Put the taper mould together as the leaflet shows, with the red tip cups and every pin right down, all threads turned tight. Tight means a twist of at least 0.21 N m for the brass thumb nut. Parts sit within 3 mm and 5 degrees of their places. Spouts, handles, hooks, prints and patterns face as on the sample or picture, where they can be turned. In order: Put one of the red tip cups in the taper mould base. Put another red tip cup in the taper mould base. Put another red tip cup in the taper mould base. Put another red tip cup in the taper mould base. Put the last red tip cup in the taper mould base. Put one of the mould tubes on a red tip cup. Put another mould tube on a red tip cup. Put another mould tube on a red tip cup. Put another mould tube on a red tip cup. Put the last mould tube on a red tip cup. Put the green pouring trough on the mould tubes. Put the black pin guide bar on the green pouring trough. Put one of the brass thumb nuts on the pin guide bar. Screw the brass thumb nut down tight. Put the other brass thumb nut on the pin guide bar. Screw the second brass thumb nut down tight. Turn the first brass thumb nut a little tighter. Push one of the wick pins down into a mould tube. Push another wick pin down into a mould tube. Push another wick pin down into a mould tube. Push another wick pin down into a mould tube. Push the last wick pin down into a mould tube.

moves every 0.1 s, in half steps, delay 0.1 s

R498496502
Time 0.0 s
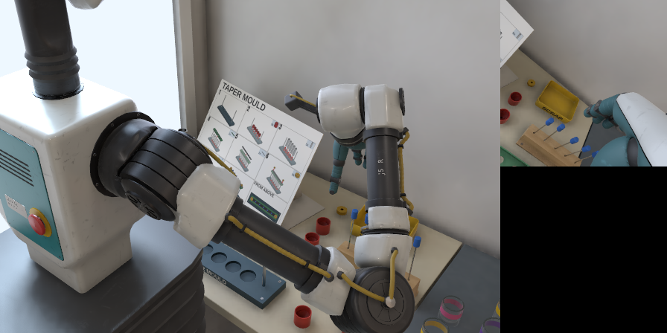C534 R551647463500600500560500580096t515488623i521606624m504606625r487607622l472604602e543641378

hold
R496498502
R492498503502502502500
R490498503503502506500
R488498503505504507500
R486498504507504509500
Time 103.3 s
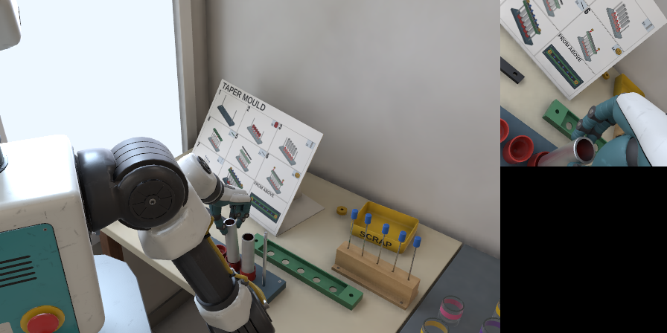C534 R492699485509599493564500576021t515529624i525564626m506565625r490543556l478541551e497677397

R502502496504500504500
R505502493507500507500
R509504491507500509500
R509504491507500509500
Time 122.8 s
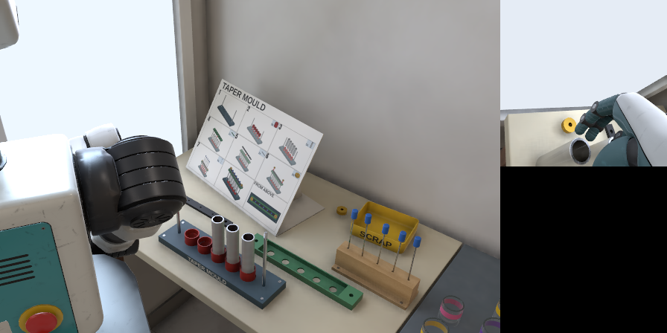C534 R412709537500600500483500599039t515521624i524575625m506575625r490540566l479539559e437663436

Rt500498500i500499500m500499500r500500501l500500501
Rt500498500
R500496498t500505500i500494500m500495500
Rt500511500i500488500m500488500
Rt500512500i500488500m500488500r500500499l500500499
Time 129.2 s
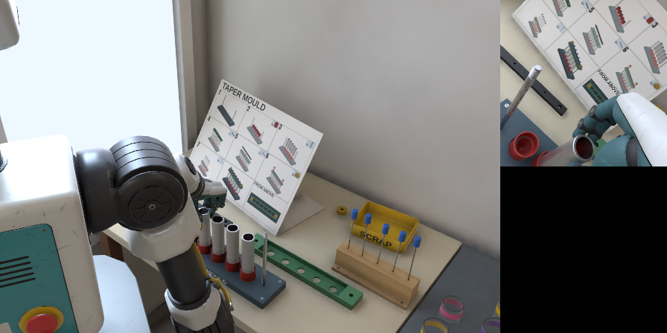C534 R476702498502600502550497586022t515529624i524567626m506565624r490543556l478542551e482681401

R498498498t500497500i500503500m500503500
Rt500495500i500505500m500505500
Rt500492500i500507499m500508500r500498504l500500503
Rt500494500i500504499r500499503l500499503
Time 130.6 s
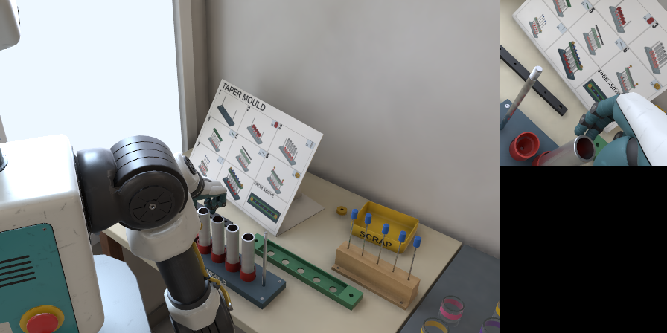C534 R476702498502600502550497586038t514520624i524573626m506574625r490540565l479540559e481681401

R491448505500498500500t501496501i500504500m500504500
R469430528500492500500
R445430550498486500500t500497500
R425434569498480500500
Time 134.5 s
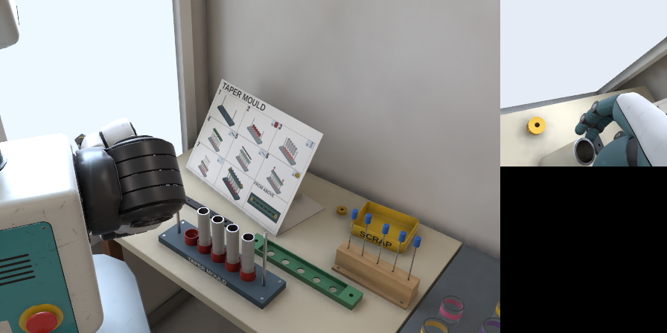C534 R422710547499600500500500600040t515520624i524575626m506575626r490540566l479539559e441657445

Rt500511500i500486499m500487499
Rt500510500i500494500m500494500
Rt500505499m500498499
Rt501517495i498494498m500494497r500500498l500500498
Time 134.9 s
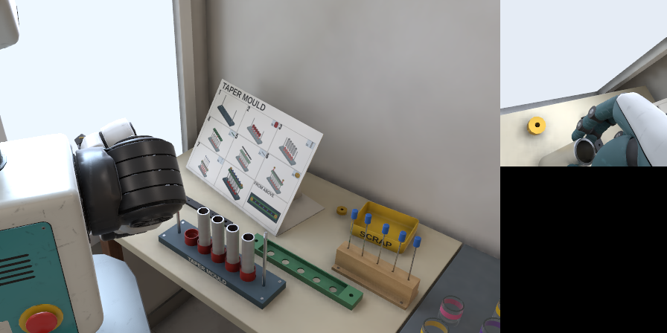C534 R422710547499600500500500600023t515526625i524565626m506565626r490540566l479539559e441657445

Rt503526490i498488495m499488494r500500497
Rt503528489i498486495m499486494l500500497
Rt503528489i498484495m500484494r500500497
Rr500500497l501501498
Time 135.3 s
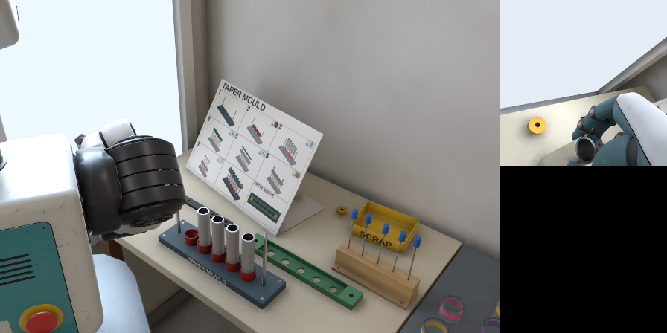C534 R422710547499600500500500600021t516529624i524565625m505565625r491540563l479539557e441657445

Rl501501498
Rr500500497l500501498
hold
Rr499501497l500500498
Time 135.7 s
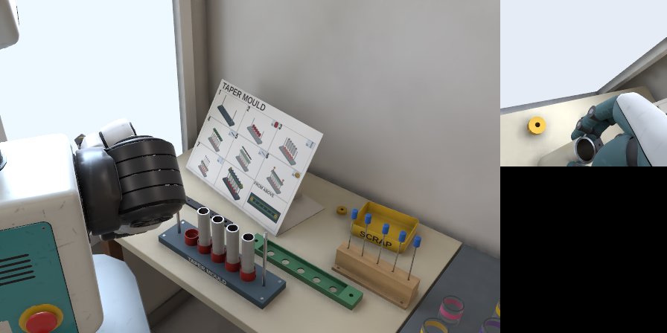C534 R422710547499600500500500600021t516529624i525564626m507565626r491540559l479540554e441657445

R504488496502502498500
R513474492l500501498
R535462486502506498500
R566458474502512496500r500501499
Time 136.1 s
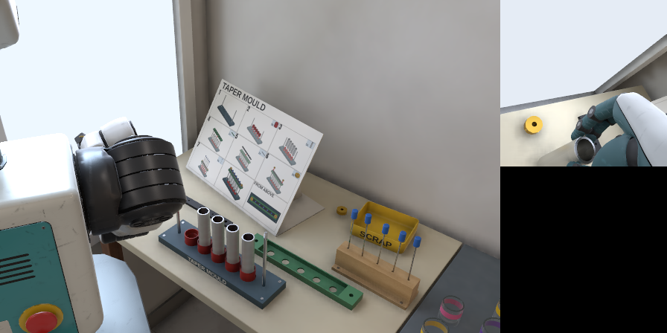C534 R425707546500600501502499600021t516529624i525564626m507565626r490541557l478541552e442659443

R590460464500516496500
R602460458500518496500
R604460458500518496500r500502499
R602462458498518496500
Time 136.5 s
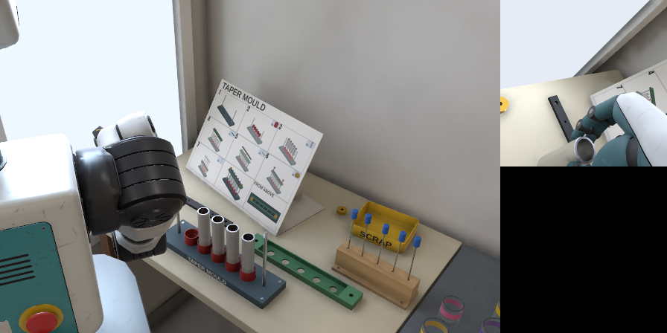C534 R443700539503600501513499599021t516529624i525564626m507565626r490542556l478541551e453667437

R599462454498516496500
R595466449498516496500
R582472440498514496500
R565478436498512496500
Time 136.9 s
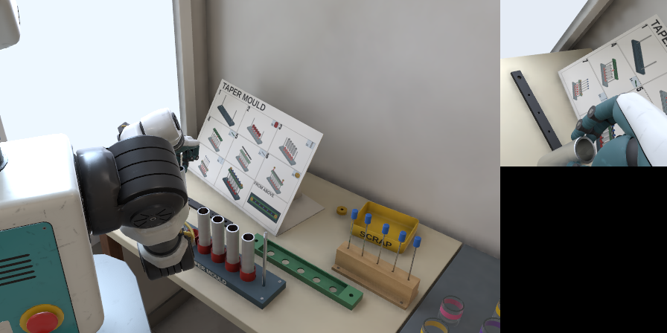C534 R462694530505600499523500597021t516529624i525564626m507565626r490543556l478541551e466672432

R542486429495510494500
R523494421495510494500
R501502419493510495500
R483510421494512497500
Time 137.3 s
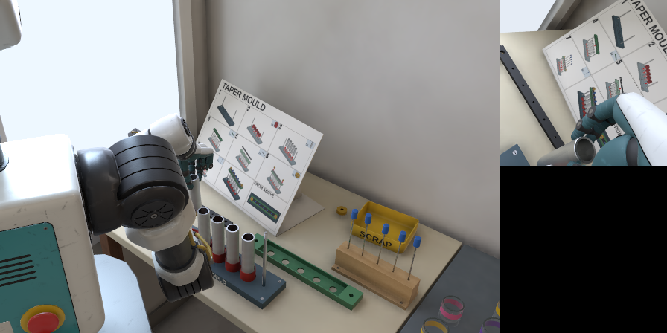C534 R468693516508600496530501595021t516529624i525564626m507565626r490543556l478541551e471676422

R477514438494510499500
R481518460496506498500
R492516481
hold
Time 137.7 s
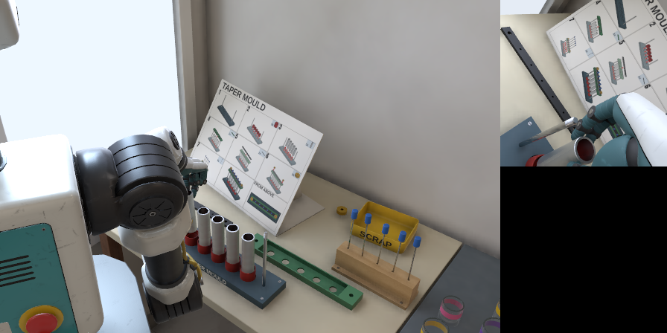C534 R465697507509599493534503594021t516529624i525564626m507565626r490543556l478541551e467679415

hold
R498498498
hold
hold
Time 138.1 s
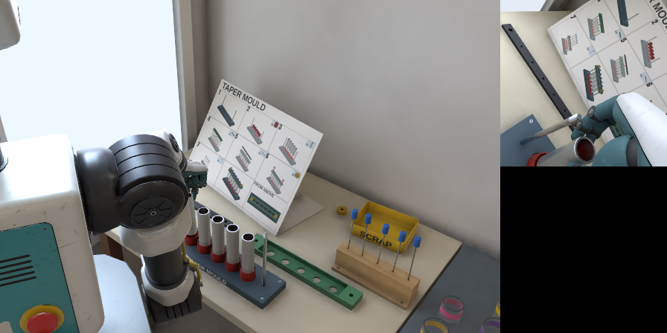C534 R465697507509599493534504594021t516529624i525564626m507565626r490543556l478541551e467679415

R498496498
hold
R496496500
hold
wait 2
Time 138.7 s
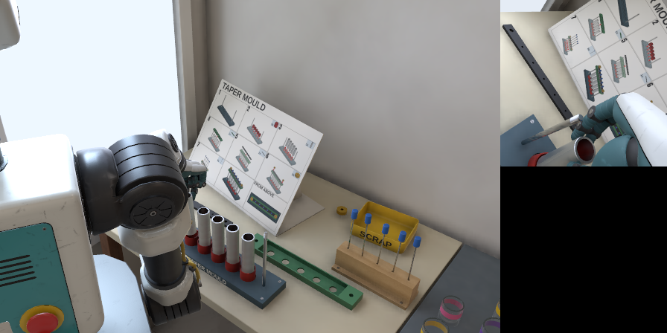C534 R465697507509599493534504594021t516529624i525564626m507565626r490543556l478541551e466679415

hold
R500500496502500498500
R502504496502500496500
R500506496502500496500
R498504500
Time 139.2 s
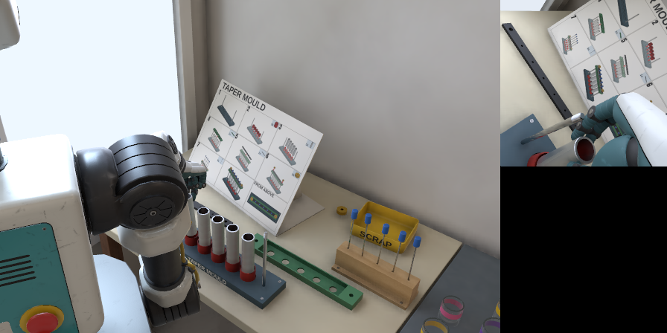C534 R465698507510599494534502594021t516529624i525564626m507565626r490543556l478541551e466679414

R496502500502500500500t504528490m498484493
R498502498
R501502494504500504500
R507502491507500507500
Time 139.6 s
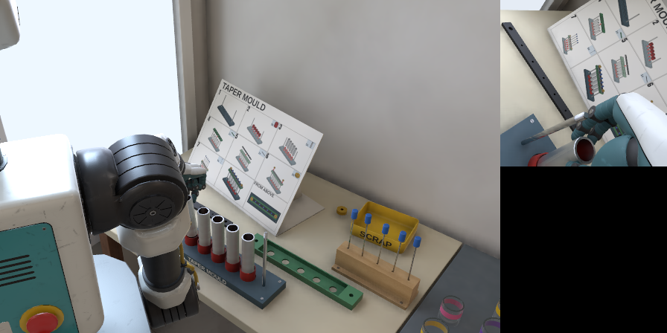C534 R465699507510599495534501594020t518528624i525564626m505564625r490543556l478541551e466680413

R511502489509500509500
R511504489509500509500
R505506491507500507500t501528489
R502510496
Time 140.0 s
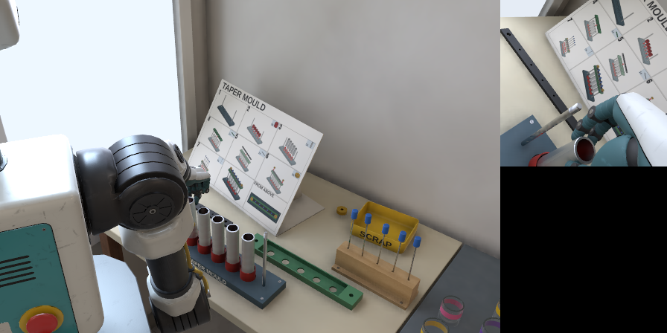C534 R466700506504600501534498594020t518528624i525564626m505563625r490543556l478541551e472680409

R500514498500500502500
R500516498500500502500t500528490m501486494
R502518496
R500516496
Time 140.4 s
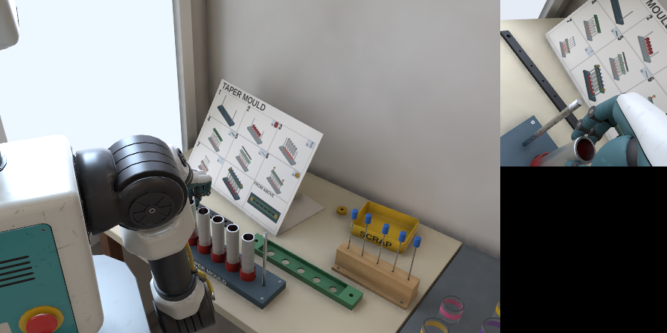C534 R467702505503600502534497594020t518528624i525564626m506564625r490543556l478541551e474681408

hold
Rt499528490
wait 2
R498504498
R498500498t499522493i497489496m500490495
R498498498t500507498i499496499m500496499
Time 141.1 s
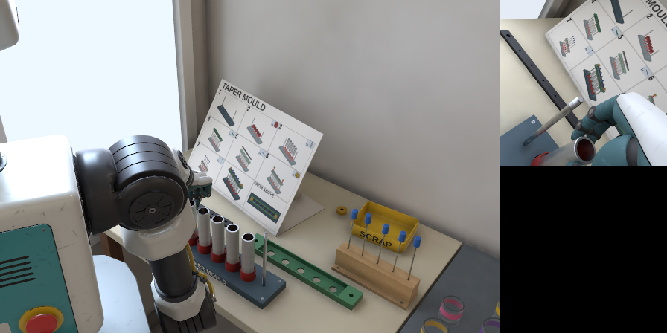C534 R467702505502600502535497594020t517528624i525564625m506564625r490543556l478541551e474681408

R498496498t500499500i500501500m500501500
Rt500497500i501503500m500503500
R498496498t500496500i500505500m500505500
Rt499492500i500509500m500509500r500498504l500499502
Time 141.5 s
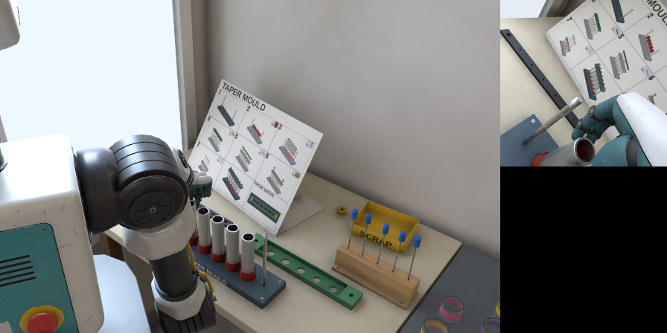C534 R467702505503600501534498594026t517525625i525566626m506566626r490543556l478541551e474681408

Rt499495500i499507500m500507500r500499503l500498505
Ri499504500m500504500r500498507l500499504
Rt499500500i499500500r500500504
R498484498m500499500r500500504l501500502
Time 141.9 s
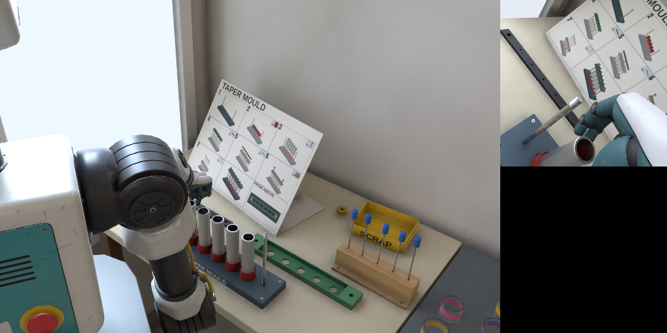C534 R467702505503600501534498594039t516520625i524574626m506574626r490541561l478540556e474681408

R500464498r500500502
R514448500500502500500t500489500i500511500m500511500r500500502l500500502
R542448501500506502500t500486500i500515500m500515500l500500502
R573456502500512502500r500499501
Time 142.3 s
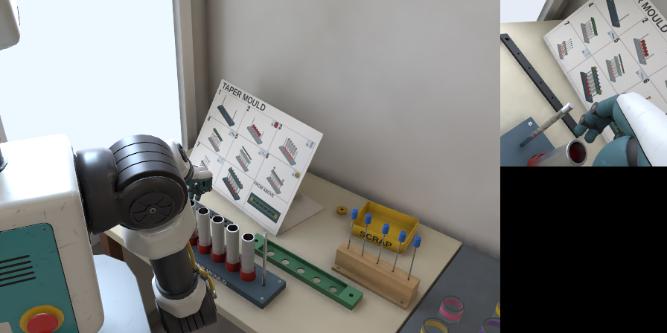C534 R468695505502600501535498594050t515514625i524579626m506579626r490541564l478540558e478679411

R595466499500514502500r500499501
R604480498498516502500r500499501l500499501
R606498496498516500500
R604518490500516500500
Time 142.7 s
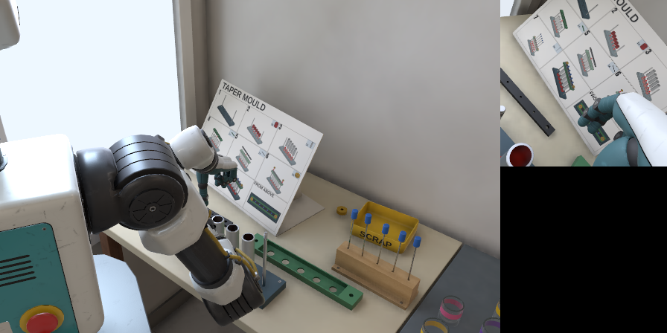C534 R487690506501600501544499590067t515506625i524588626m506588626r490540566l478539559e505670412

R601534485500516502500
R598548475500516504500
R593560467500514504500
R586566458502514504500
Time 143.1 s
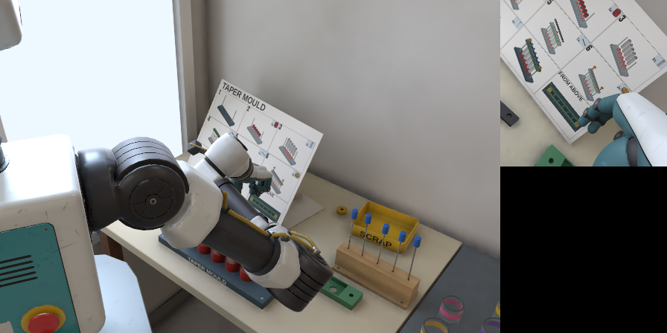C534 R506698502499600501553500585067t515506625i524588626m506588626r490540566l478539560e529652405

R581568453502512504500
R577566449501512506500
R575566447501512506500
R569560450501512508500
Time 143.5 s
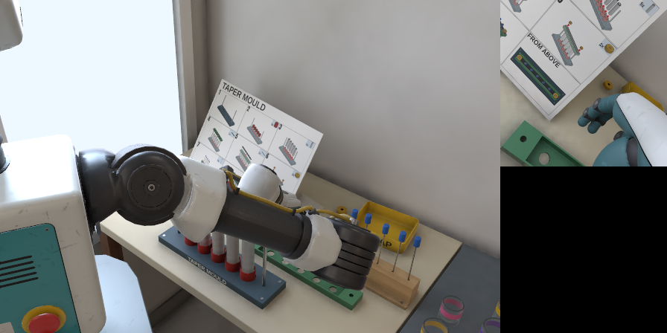C534 R522711493496600502560501580067t515506625i524588626m506588626r490540566l478539560e540636401

R561554453501510508500
R548540462501506506500
R535528470500504504500
R522516481500504502500
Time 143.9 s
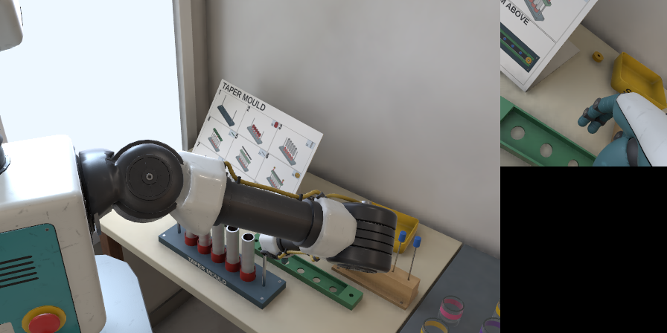C534 R533722485492600503564503577067t515506625i524588626m506588626r490540566l478539560e543630398

R509506491
hold
R498496500
hold
R498498500
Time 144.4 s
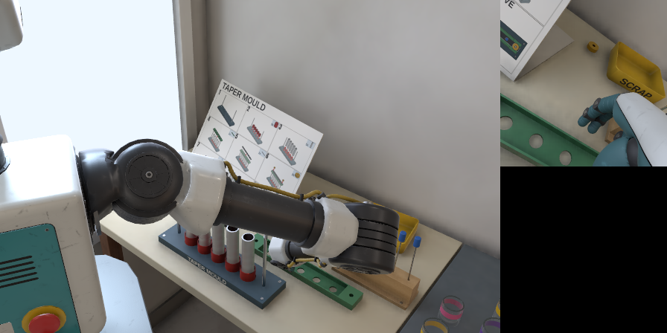C534 R535723483491600503565504576067t515506625i524588626m506588626r490540566l478539560e543630398

R500514500
R500530500
R498538500t500507500i500497500m500496499r500500499l501501499
R496534500t500503500m500497500r499500500l501500500
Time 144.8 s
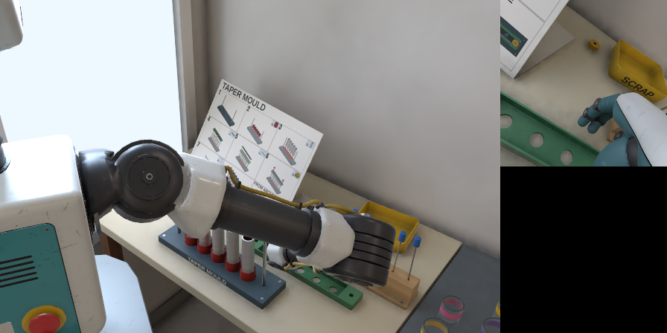C534 R536727483491600503565504576067t515506625i524588626m506588626r490540566l478539560e539640393

R496522500t500509500i500496500m500495500r500500499l500500499
Rt500499500i500499500m500500501r500500501l500500501
Rm500501500
Rt500504500i500495500m500494500
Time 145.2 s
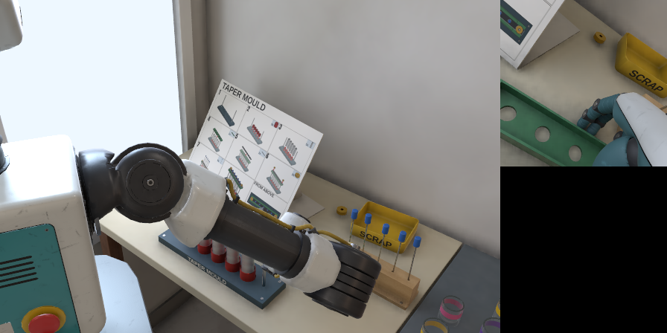C534 R535731483491600503565504576058t515511625i524584626m506584625r490540566l479539560e536645392

Rt500511500i500489500m500488500
Ri500488500m500488500
Rt500502500i500496500m500499500
Rt501513498i499496499m500495498r500500498l500500498
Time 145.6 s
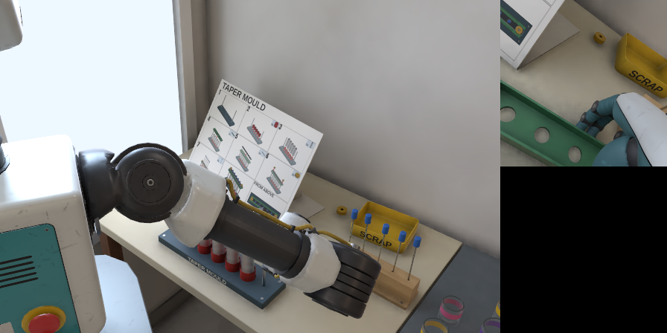C534 R536731484491600503565504576046t515515625i524577626m506577626r490540566l479539560e536645392

Rt502527493i498489497m500489496r500500497
Rt503537488i498483496m499483494r500500497l501500497
Rt503535489r500500497l501501497
Rt503536488i499480496m499480494r500500497
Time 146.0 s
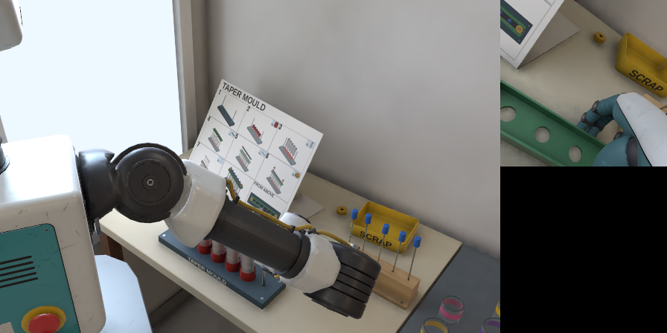C534 R535731483491600503565504576044t515518624i523577625m506577625r490540563l479539557e535645392

Rr500500497l501500498
Rr500500497l500500498
hold
Rt503537488r500501497l500500498
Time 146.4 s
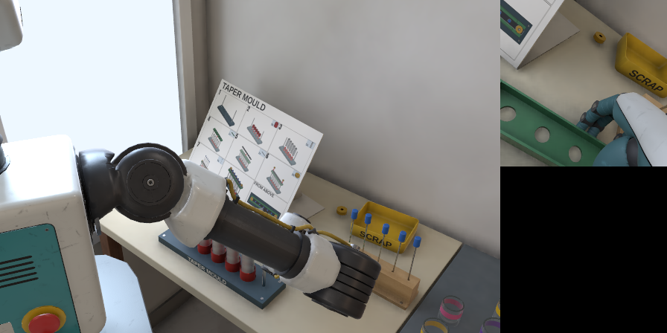C534 R536731483491600503565504576044t515518624i524577625m506577625r490540560l479540554e535645392

hold
R498496502l500501498
hold
Rr499501499
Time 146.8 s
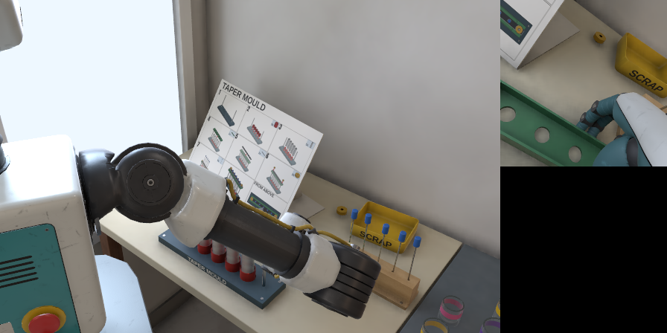C534 R536731484491600503565504576044t515518624i524576625m506577625r490541557l478541552e535645392

hold
Rr500501499l500501499
hold
R496484502
R493464505502498498500r499501499
R478440517502494496500
R459422529500490496500
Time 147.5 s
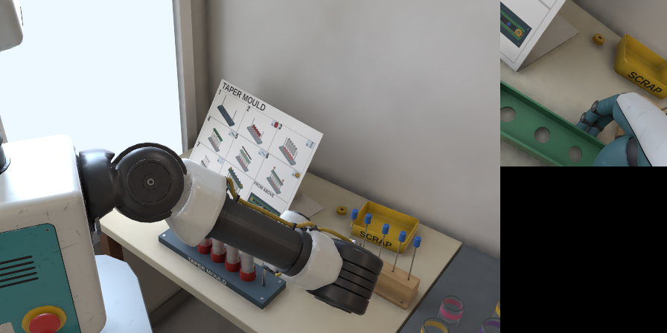C534 R535728484492600504565503576044t515518624i524577625m506577625r490542556l478542551e539639394

R440416543499486494500
R431418550499486492500
R426420555499488492500
R425420553499488494500
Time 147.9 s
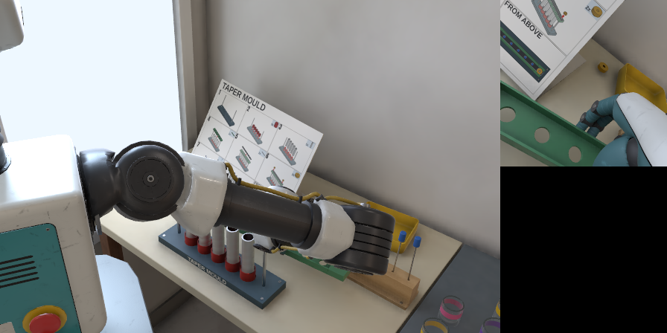C534 R525714492496600503558500581044t515518624i524577625m506577625r489543556l478542551e541634402

R429422550500488496500
R438430543500488498500
R451440534500490500500
R465454524500492500500
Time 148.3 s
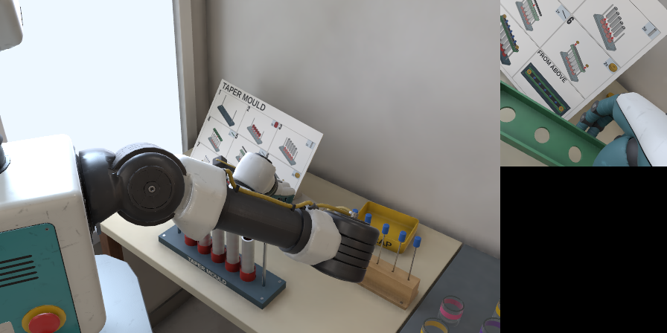C534 R512700501498600502552499585044t515518624i524576625m506577625r489543556l478542551e536642406

R478470515
hold
hold
hold
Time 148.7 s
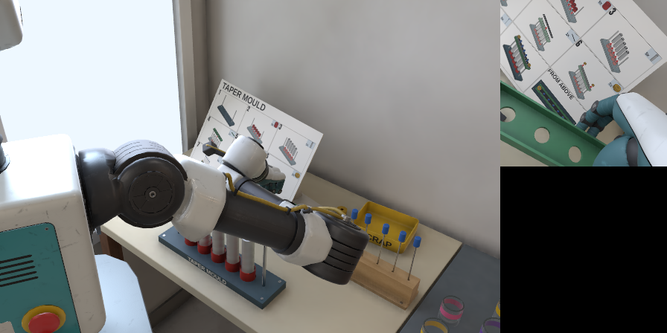C534 R509696504498600502550500587044t515518624i524576625m506577625r489543556l478542551e534644408

hold
hold
R496494500 B503502496
B510508484
B521516468
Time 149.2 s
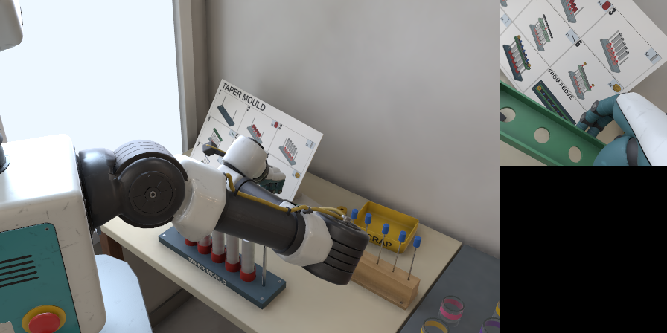C534 R510696503497600502550500586044t515518624i524576625m506577625r489543556l478542551e533644407

R490496503500498498500 B531524452
B540530439
B545534431
B548535428
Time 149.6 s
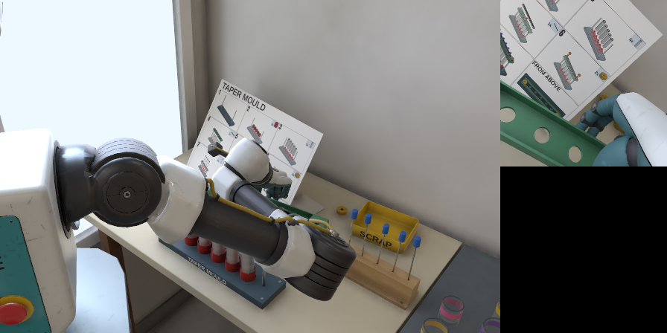C534 R513695499498600503562499579044t515518624i524576625m506577625r489543556l478542551e521646400

B546533431
B541529439
B533524450
B523517464
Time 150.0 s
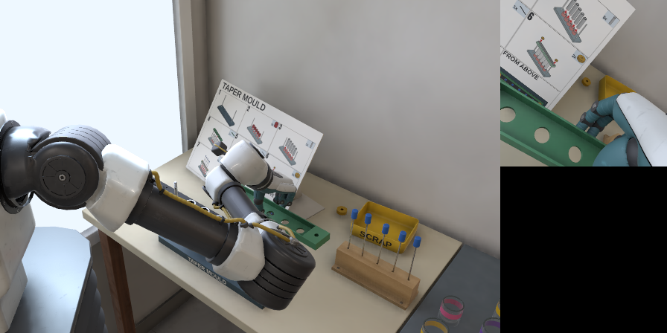C534 R517696494499600502575499566044t515518624i524576625m506577625r489543556l478542551e508644394

B511509481
hold
hold
hold
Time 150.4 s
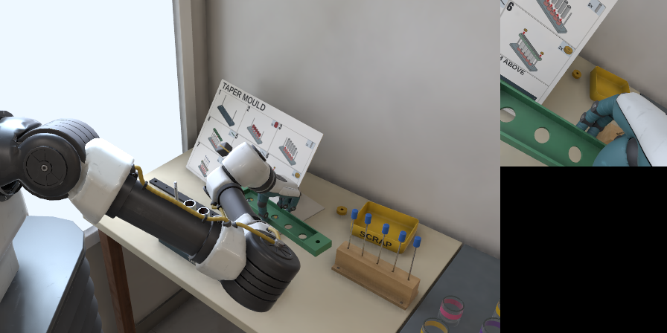C534 R519696492499600503579499562044t515518624i524576625m506577625r489543556l478542551e506643393

hold
hold
hold
hold
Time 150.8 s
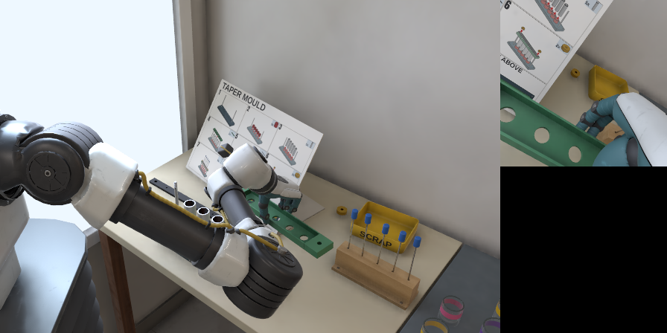C534 R519696491499600503579499562044t515518624i524576625m506577625r489543556l478542551e505644393

hold
hold
R485482512500498500500
R467470526500494502500t505537488i497480496
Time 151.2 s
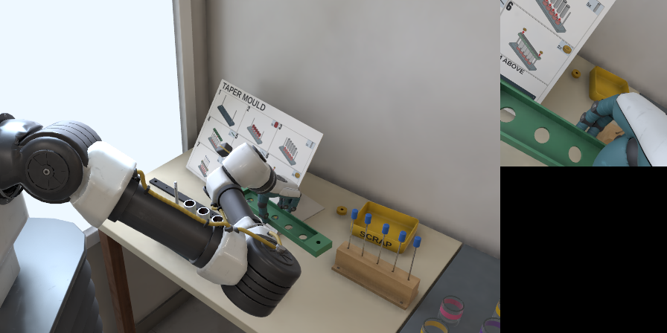C534 R519696491499600503579499562044t515518624i524576625m506577625r489543556l478542551e504645394

R444454543500490504500
R431446548500488504500
R418442543500488504500
R411444528500486504500
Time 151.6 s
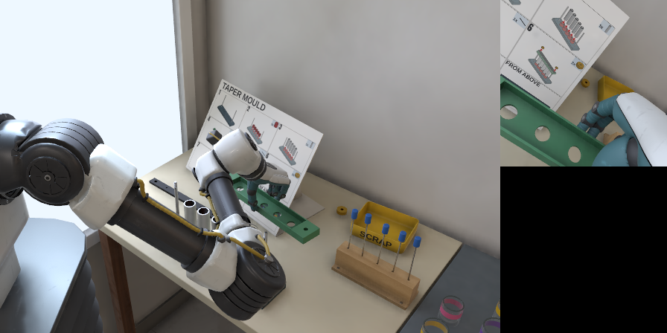C534 R508688499496600503575501567043t517518624i522577626m506576625r489543556l478542551e494658403

R413454496501486506500t501537487i499480495
R422462469503488506500
R436476453500490504500
R446490454500492504500
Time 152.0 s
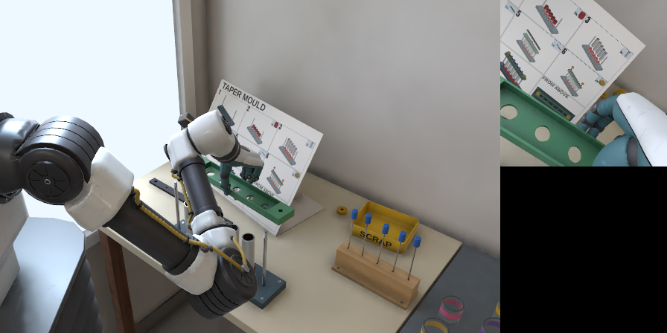C534 R493680498493600503569502573043t516518624i523576625m506576625r489543556l478542551e490662403

R460502464500494504500
R469506477500494502500
R481506488
R487508495
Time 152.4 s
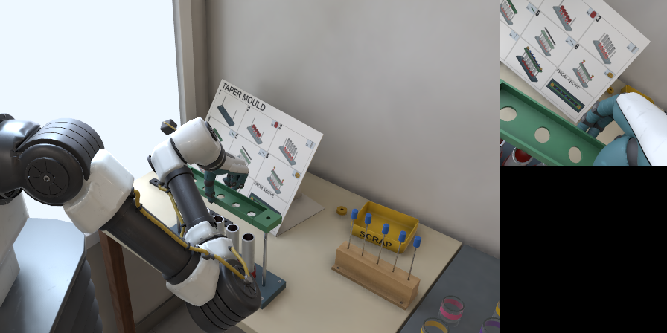C534 R486681491491600503565503576043t516517624i523576625m506576625r489543556l478542551e490662397

R492506499
R494502499
hold
R496498500t502537488
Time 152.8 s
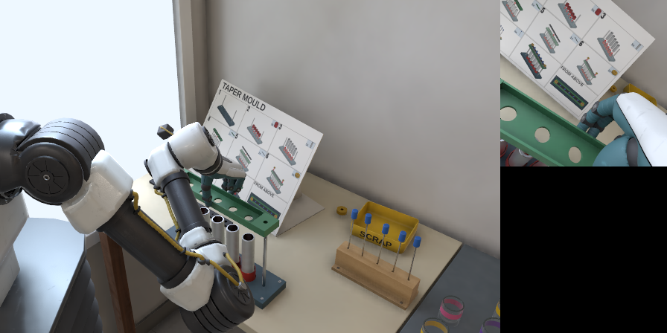C534 R485682490491600503565503576043t516517624i523576625m506576625r489543556l478542551e488664396

hold
R496496502
hold
hold
